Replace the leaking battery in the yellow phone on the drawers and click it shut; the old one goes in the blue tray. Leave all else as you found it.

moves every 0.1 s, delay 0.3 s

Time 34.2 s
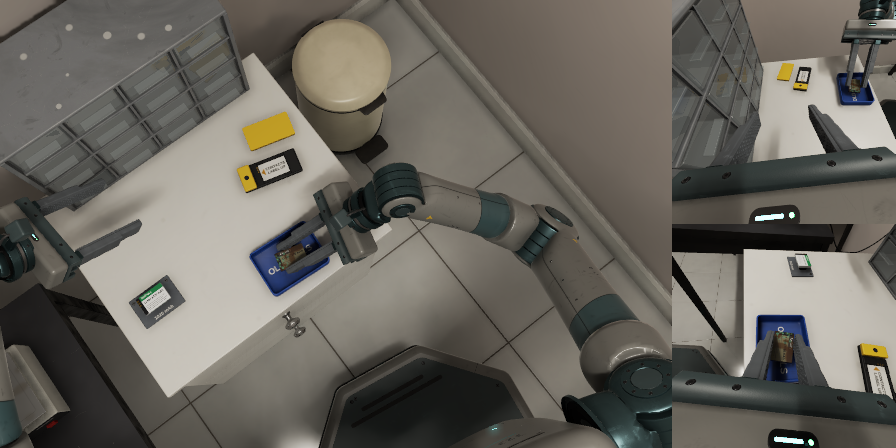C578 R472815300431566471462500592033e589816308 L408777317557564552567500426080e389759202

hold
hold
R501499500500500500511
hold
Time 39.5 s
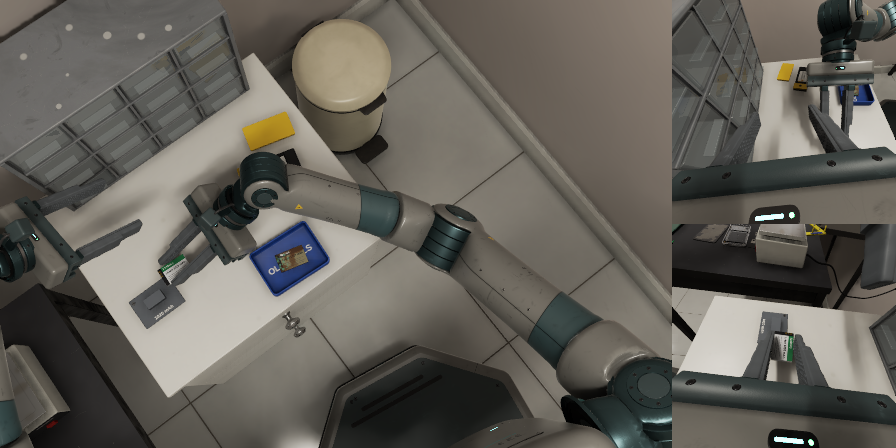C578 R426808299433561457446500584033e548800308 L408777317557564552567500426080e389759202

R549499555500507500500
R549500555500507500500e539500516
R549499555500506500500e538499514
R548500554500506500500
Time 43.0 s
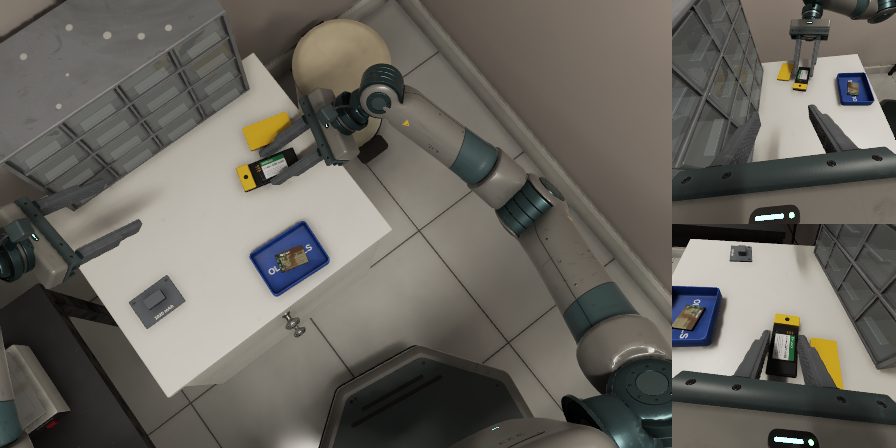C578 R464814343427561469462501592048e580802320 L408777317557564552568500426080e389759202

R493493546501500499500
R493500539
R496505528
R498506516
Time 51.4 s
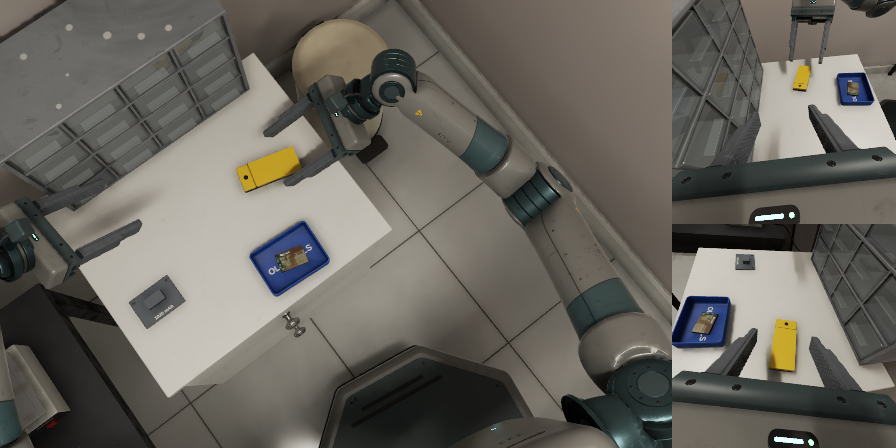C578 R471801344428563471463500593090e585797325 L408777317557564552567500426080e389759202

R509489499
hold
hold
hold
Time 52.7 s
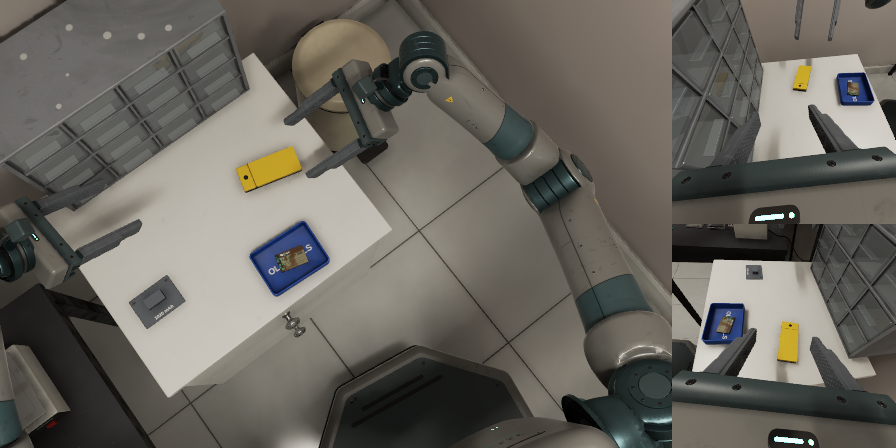C578 R479790344428563471462500593090e589793328 L408778317557564552567500426080e389759202

done
